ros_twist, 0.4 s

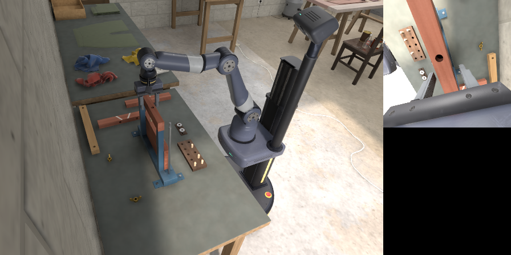R 584 -47 1088, 0 -1 -100, 100 1 0, 55. Base. Camera 841 846 1789, -35 -66 -67, -91 41 7

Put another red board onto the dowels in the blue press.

twist: {linear: {x: 0.000, y: 0.001, z: 0.001}, angular: {x: 0.00, y: 0.00, z: 0.00}}
gripper: {position: 0.017}
cmd_vel: {linear: {x: 0.000, y: 0.000}, angular: {z: 0.000}}
